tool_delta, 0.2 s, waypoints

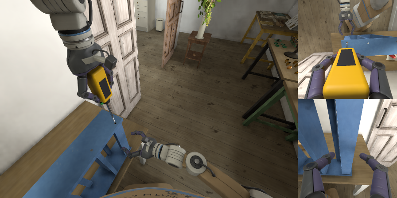R -96 576 236, -85 34 40, 43 0 91, 65, tips 0 -41 146, 0 40 146. L -141 262 256, 3 100 -2, -44 0 -90, 35, tips 0 25 145, 0 -26 146. Base. Camera 802, 0 75 66, 100 0 0

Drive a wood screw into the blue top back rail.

R500500518500500500501t500500500i500500500 L500500499500501500485t500464482i500553466 B500500500
